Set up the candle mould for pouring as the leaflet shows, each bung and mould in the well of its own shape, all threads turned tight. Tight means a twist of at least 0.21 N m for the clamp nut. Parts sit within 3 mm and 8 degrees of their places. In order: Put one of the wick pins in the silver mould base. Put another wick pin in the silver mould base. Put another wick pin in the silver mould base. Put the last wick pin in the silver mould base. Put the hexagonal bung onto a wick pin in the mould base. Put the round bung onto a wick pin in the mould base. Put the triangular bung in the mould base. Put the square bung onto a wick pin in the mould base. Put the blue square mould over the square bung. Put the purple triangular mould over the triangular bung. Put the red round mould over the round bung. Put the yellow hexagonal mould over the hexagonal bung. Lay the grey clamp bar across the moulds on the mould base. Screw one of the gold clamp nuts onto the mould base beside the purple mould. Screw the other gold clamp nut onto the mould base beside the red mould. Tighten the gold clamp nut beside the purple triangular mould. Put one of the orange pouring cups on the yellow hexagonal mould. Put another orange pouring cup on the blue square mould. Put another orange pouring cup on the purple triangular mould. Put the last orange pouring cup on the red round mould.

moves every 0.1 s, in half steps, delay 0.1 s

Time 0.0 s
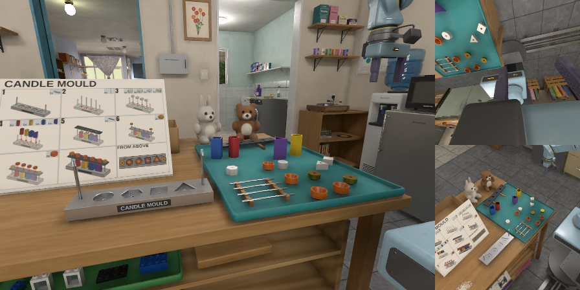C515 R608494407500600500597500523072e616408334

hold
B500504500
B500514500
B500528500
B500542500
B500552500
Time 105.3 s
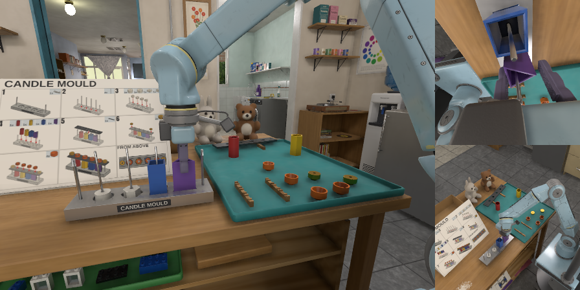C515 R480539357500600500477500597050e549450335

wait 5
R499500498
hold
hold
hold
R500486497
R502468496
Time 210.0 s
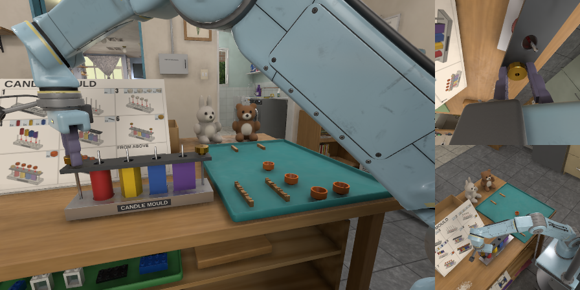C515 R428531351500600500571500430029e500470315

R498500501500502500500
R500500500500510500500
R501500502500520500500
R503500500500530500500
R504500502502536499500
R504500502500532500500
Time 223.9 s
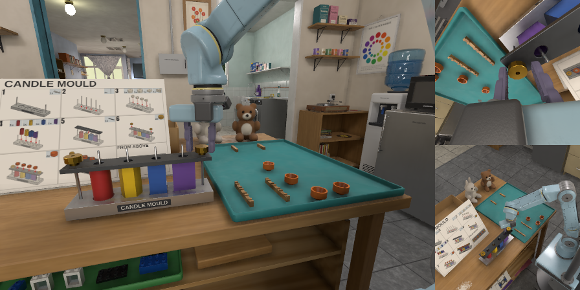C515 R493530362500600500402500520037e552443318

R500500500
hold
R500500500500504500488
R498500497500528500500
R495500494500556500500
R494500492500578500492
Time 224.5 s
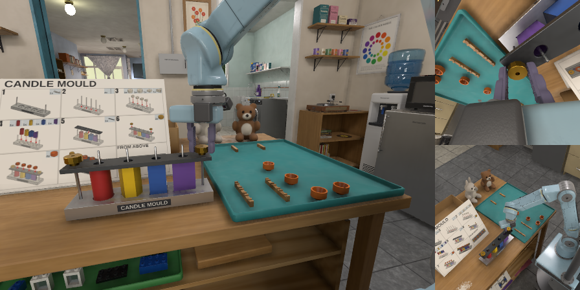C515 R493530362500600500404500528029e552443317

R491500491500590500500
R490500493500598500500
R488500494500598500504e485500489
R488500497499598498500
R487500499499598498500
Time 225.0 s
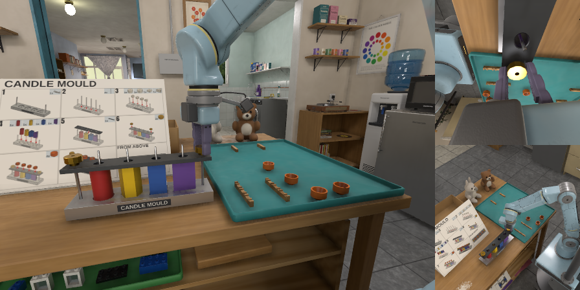C515 R491530360500600500456499590029e550443315

R487500499500598500500
R487500502500600500500
R486500505500602500500
R489500508500602500500
R490500510500602500500
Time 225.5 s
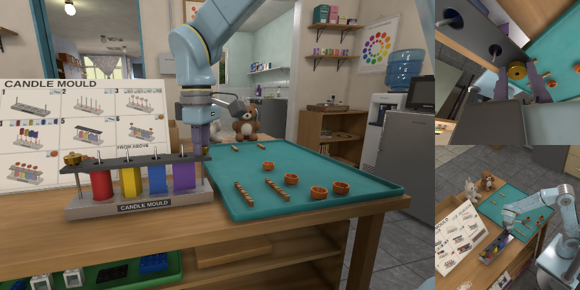C515 R488530360500600500547500589029e546444314

R493500510499606498500
R494500512499606498500
R497500512500588500500
R499500508500560500500
R501500504500542500500
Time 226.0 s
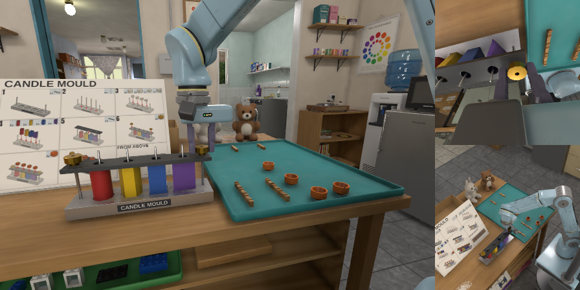C515 R486530362500600500599500516029e542445314

R501500504500536500500
R501500504500536500500
R501500504500536500500
R500500503500534500500
R501500504500536500500
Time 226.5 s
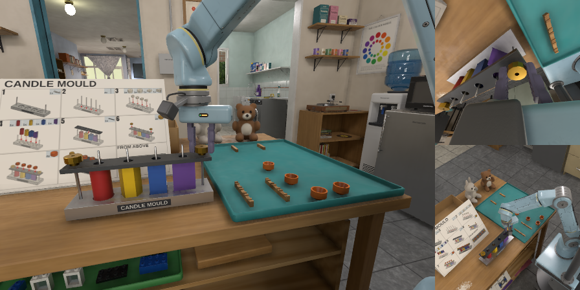C515 R486530364500600500598500480028e541445314

R501500504500536500500
R502500503500536500500
R500500500500494500500
hold
hold
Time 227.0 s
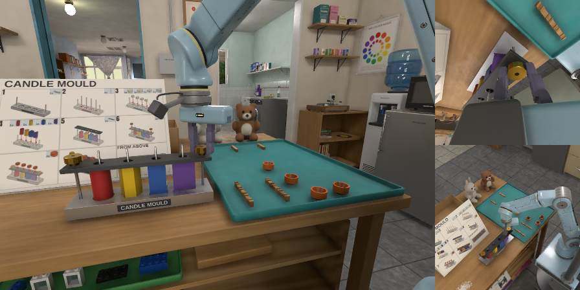C515 R486530365500600500591500459028e541445314

hold
R500500500
R500500500500500500490
hold
hold
hold
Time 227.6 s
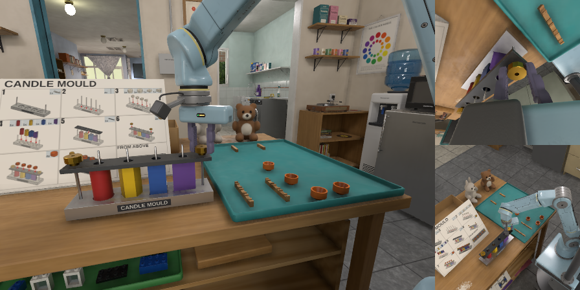C515 R486530364500600500593500463028e541445314

hold
R500500500500508500500
R500500500500516500500
R500500503500522500500
R500500503500526500500
R501500502500524500500
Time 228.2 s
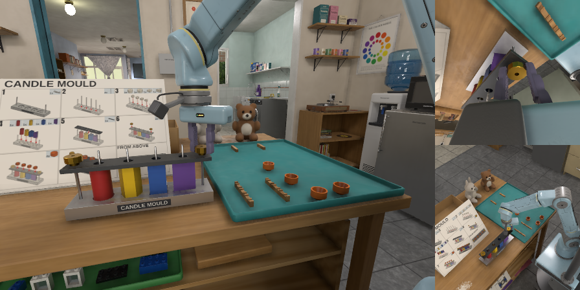C515 R486530365500600500589500454028e541445314

R501500502500520500500
R500500500500512500500
hold
hold
R500500500500510500500
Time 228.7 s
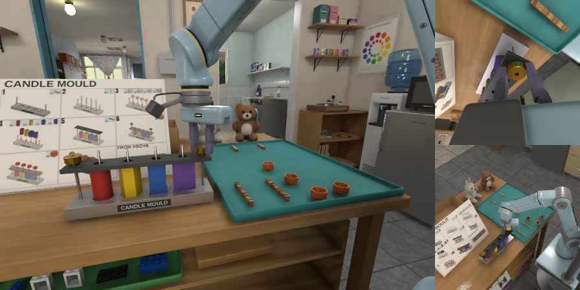C515 R487530365500600500581500442028e541445314

R501500502500520500500
R501500502500528500500
R501500502500532500500
R502500503500536500500
R502500503499536498500
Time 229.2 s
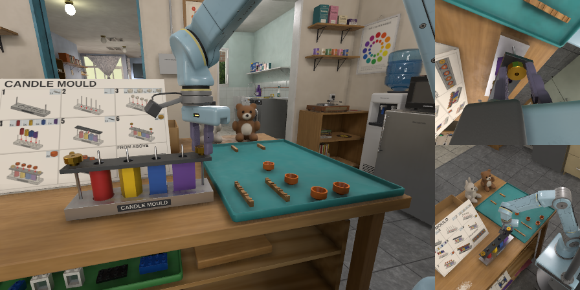C515 R487530366500600500569500428028e540445313

R502500503499536498500
R501500502500536500500
R501500502500530500500
R501500502500522500500
R500500500500514500500
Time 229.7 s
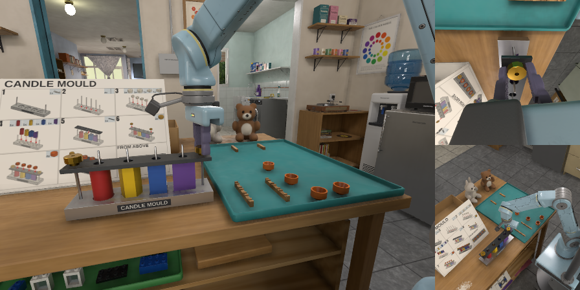C515 R488530366500600500543500410028e540445313

hold
hold
R498500501500510500500
R501500502500518500500
R501500502500528500500
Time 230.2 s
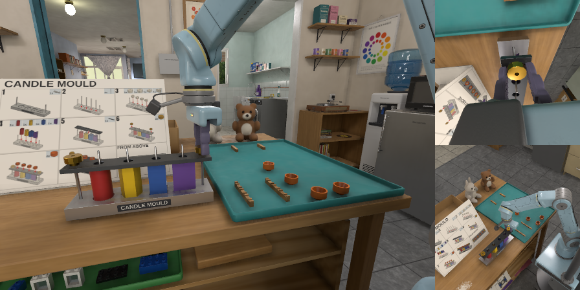C515 R488530366500600500536500407028e540445312

R503500500500534500500
R503500500500536500500
R503500500500536500500
R503500500500536500500
R503500500500536500500
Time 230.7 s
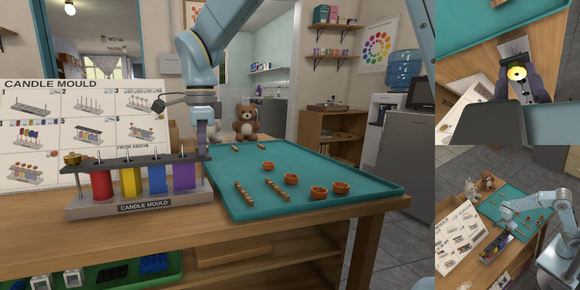C515 R489530366500600500507500400028e539445312

R503500500500530500500
R500500500500524500500
R500500500500514500500
hold
hold
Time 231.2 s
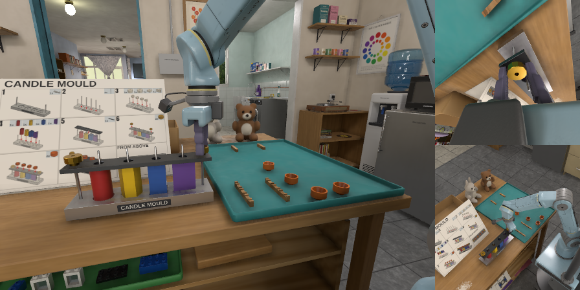C515 R490530366500600500484500401028e539445311

R498500501500502500510
R498500501500502500509
hold
hold
hold
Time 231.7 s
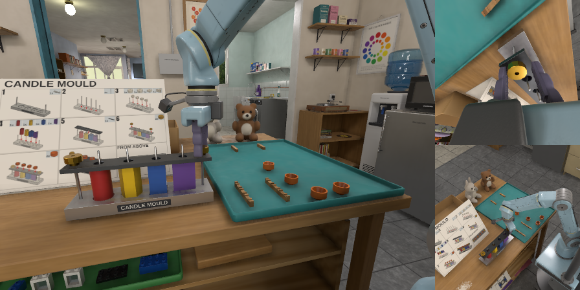C515 R490530367500600500483500401037e539445311

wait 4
R501500502
hold
hold
hold
R500486503
R505470506
R517448507500498500500
R533438508500496500503
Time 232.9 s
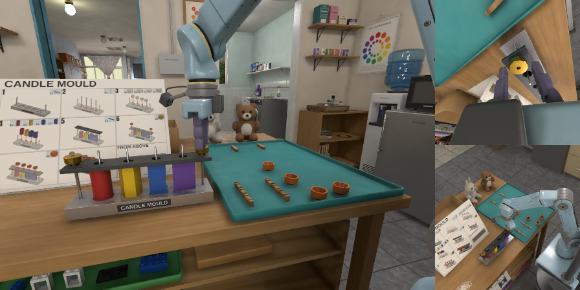C515 R491526368500600500483500401037e540444311

R561462513500494500500
R583504516500492500500
R594536518500492500500
R594550518500492500500
R594556518499494498500
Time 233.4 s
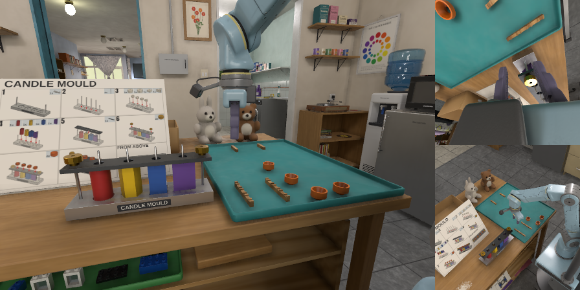C515 R511524372500600500490500401040e551441309

R592556518500494500500
R586552517500494500500
R583550516500494500500
R572546514500494500500
R563538512500496500500
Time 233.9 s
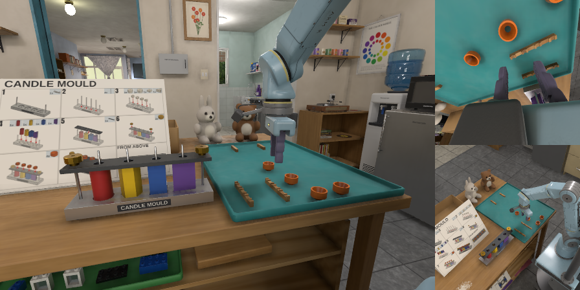C515 R535539377500600500496500400040e555441312

R546528509
R528518504500498500500
R512508503
hold
hold
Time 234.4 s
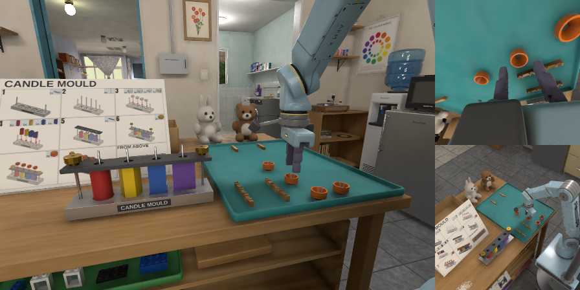C515 R543544379499600500498500400040e555442316

hold
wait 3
R499510498
R499518498
R499526496499500498500
R499528496
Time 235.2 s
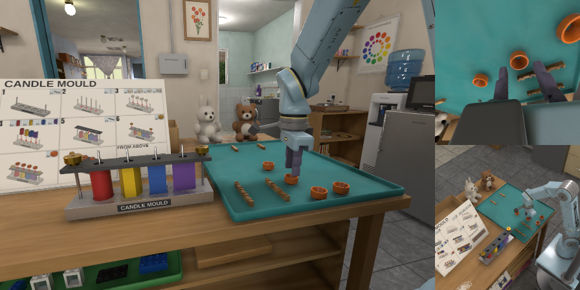C515 R543547379500600500498500400040e554442317

R499524496
R499516496
R499508498
R500504500
hold
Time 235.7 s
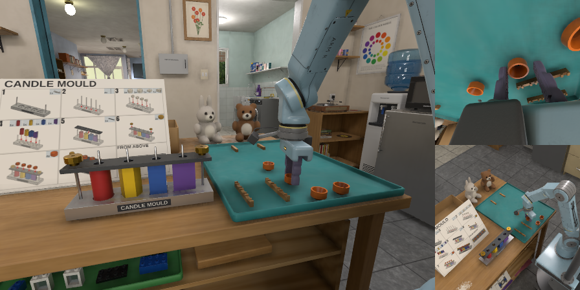C515 R543551378500600500498500400040e552444320

R500500500502500499488
hold
R500500500500500500500
R500500500
R500500500500500500495
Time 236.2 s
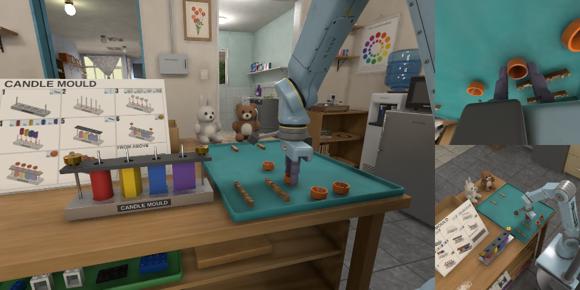C515 R543552378501600500498500400031e552444319

hold
hold
hold
R493484497
R482464496
R453446490
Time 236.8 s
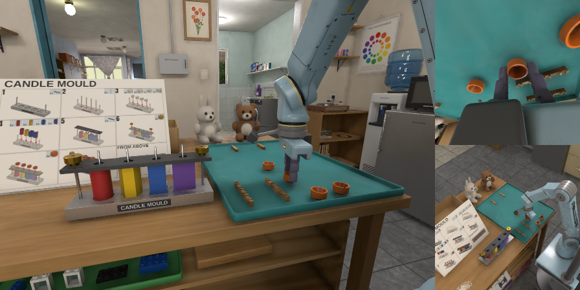C515 R542549377501600500498500400031e552443318

R425434485
R410430481
R406432482
R403440481
R402446480
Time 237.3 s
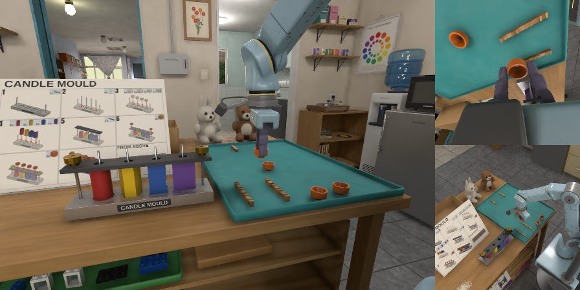C515 R520531373501600500498500400031e554441310

R395450477
R392456477500500500500
R393462479e448512500
R393468479
R399478479500500500500
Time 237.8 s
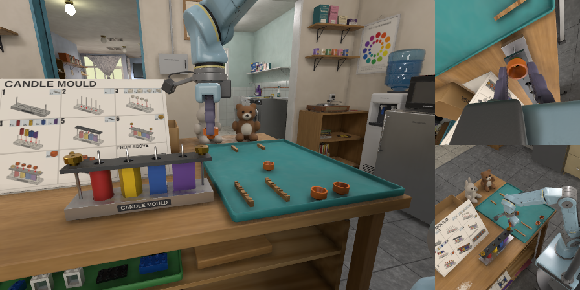C515 R492519366501600500497500400031e545443309

R406488482
R407500481
R414510483
R417516484
R425518485
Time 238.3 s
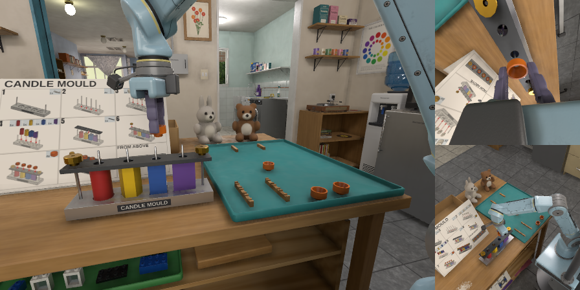C515 R466518361501600500497500400031e530449310

R445512488
R465508493500500500500
R485502496
hold
hold
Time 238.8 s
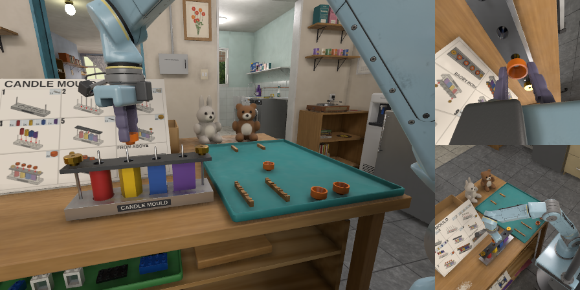C515 R455520358501600500497500400031e520454311

hold
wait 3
R498502501
R494504502
R491506501
R491506501
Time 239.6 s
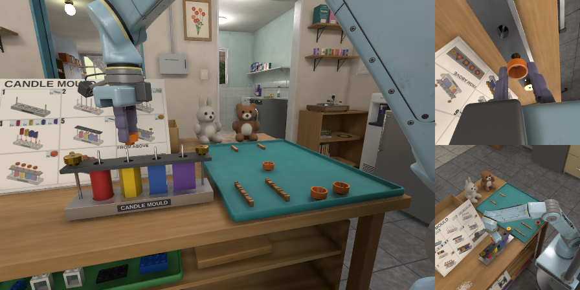C515 R455521358501600500497500400031e520454311

R491506501501500502500
R494508502
R496510501
R498510501
R500510500
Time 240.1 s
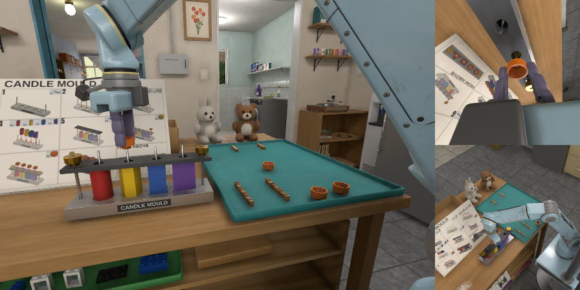C515 R453523359501600501497501400031e518455312

R502510499
R500512497
R499512498
R500510500
R502510499
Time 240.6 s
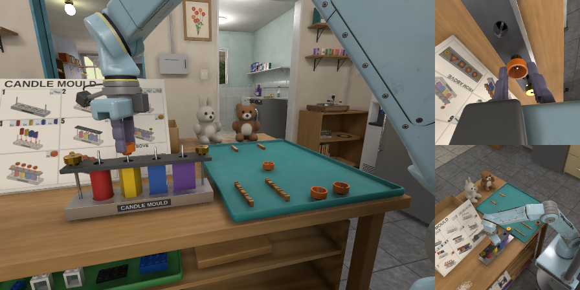C515 R453526358501600501497501400031e517455312

R502510499
R500510500
R500512500
R500512500
R500510500
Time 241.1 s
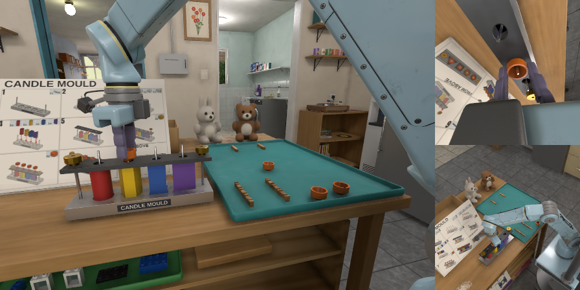C515 R453529358501600501497501400031e517456312

R500510500
R500508500
hold
hold
R500502500502500499510
R500502500502500499507
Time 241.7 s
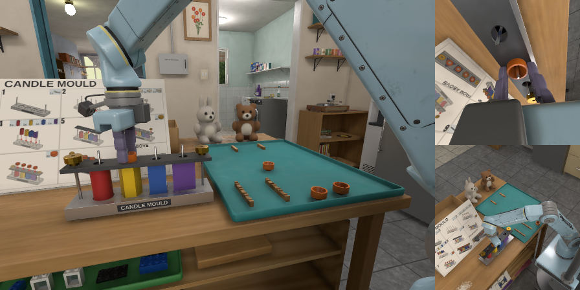C515 R453531358501600501497501400031e517456312

hold
hold
hold
hold
R500482503
R503464508500500500503
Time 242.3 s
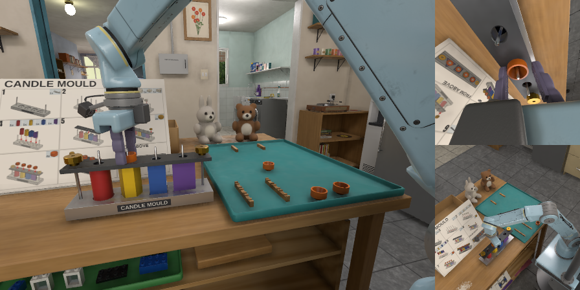C515 R453531358501600501497501400038e516456312

R523452515
R545452524
R571462537
R591478548498500501500
R598492550
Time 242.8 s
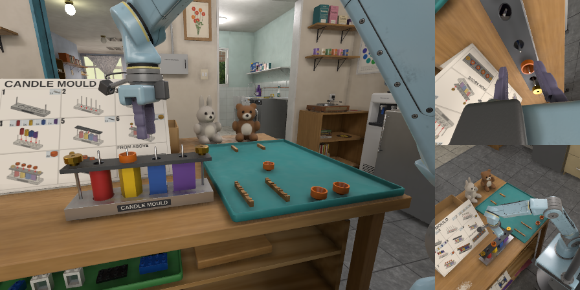C515 R465519365501600501497501400041e524452312

R601502551
R597514549
R600526549
R594532548
R593534546
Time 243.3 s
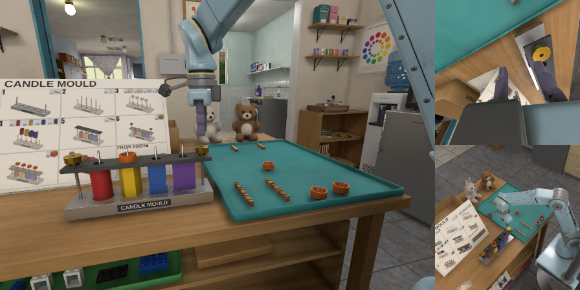C515 R492523379500600501497501400041e537447315

R591536548500500500500
R586536544
R580540543
R574538538
R570538536
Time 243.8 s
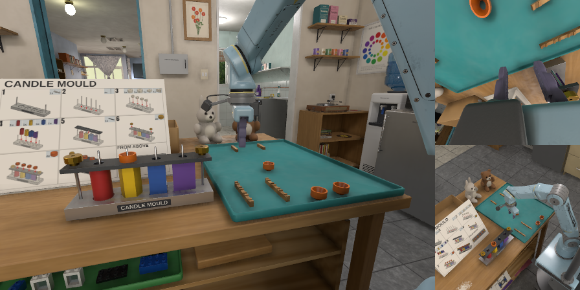C515 R515533392500600500498500400041e542447322

R569540534500500500500
R565540532
R558534529
R542524521
R527516513
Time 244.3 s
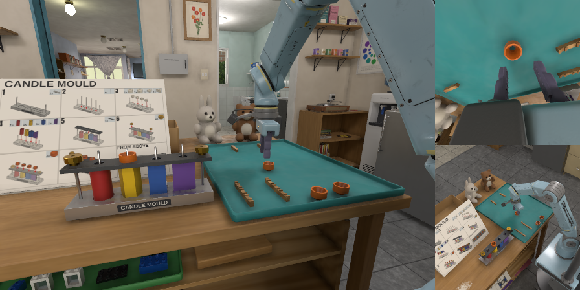C515 R533543401500600500497500400041e544449331

R511508505
hold
hold
hold
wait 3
R500508500
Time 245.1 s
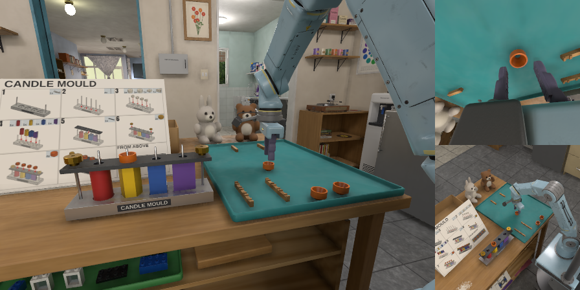C515 R535544402500600500498500400041e544450333

R500518500
R499526498
R499528496
R499522496
R500516497
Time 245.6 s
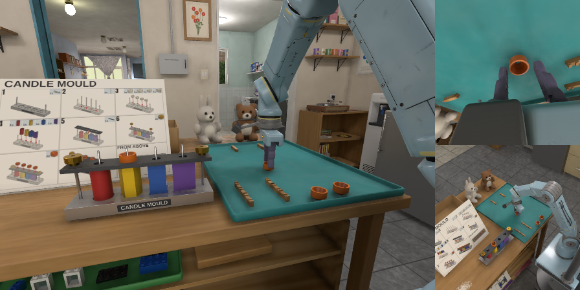C515 R535550401500600500498500400041e543451335

hold
R500502500
R500500500500500500487
hold
hold
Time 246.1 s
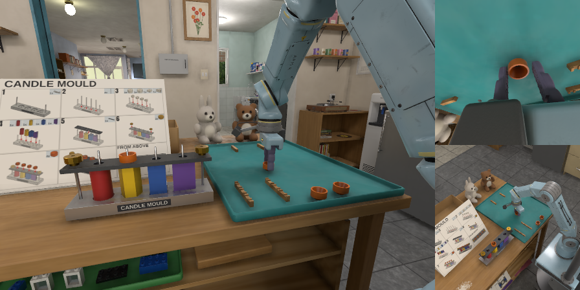C515 R535552401500600500498500400033e542452335

R500498500500500500494
hold
R500500500
hold
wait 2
R493484497
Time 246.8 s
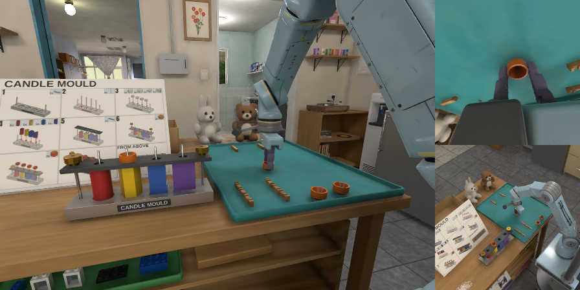C515 R535552401500600500498500400031e542452335

R483466490
R456452473
R428442458
R416438452
R414436449
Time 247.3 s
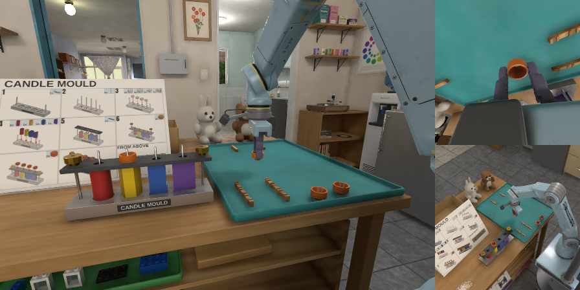C515 R523540394500600500498500400031e543448327

R415438450
R415438450
R414438449
R415444450
R417456454
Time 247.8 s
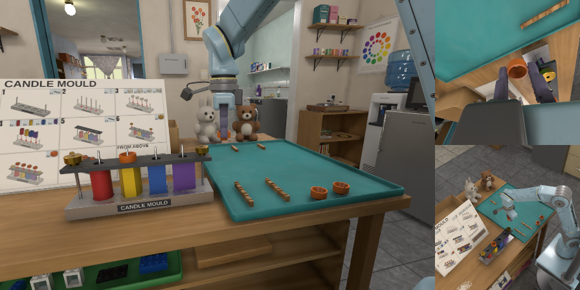C515 R500523380500600500497501400031e542445316

R417468454
R423486455
R426500455
R428510458
R434516464
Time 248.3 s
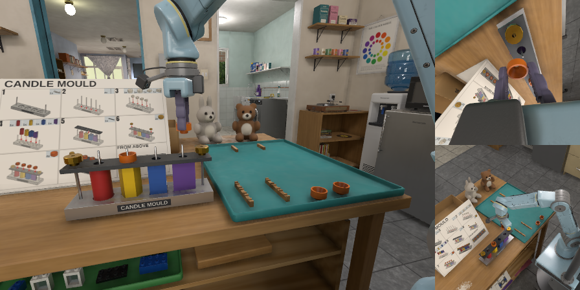C515 R478518367500600500497500400031e536446312

R450514472
R470510482
R487504492501500502500
hold
hold
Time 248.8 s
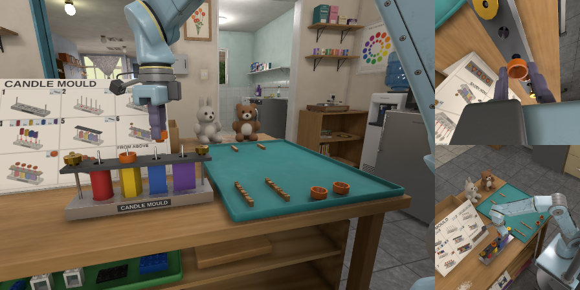C515 R469520361500600501497501400031e530448311

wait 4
R497502500
R496504501
R491506501
R491506501
R492506503
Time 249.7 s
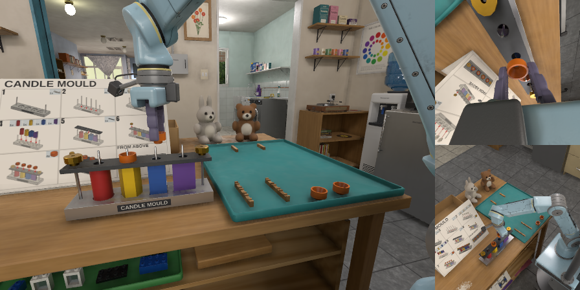C515 R468521362500600501497501400031e529449311

R494506502
R496508501
R497510500
R500512500
R500512500
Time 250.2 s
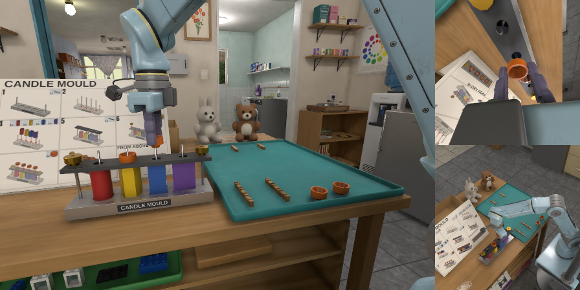C515 R467523362500600501497501400031e528450312

R500510500
R499510498
R500512497
R500512497
R500510500
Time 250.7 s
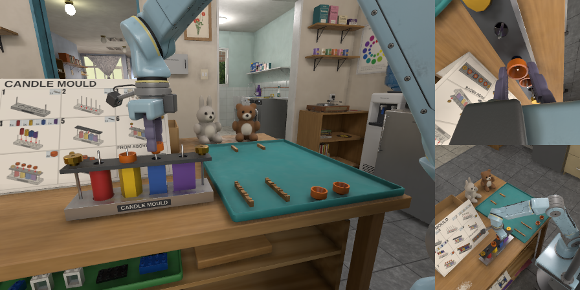C515 R467527361500600501497501400031e527450312

R500510500
R500512500
R500512500
R500510500
R500510500
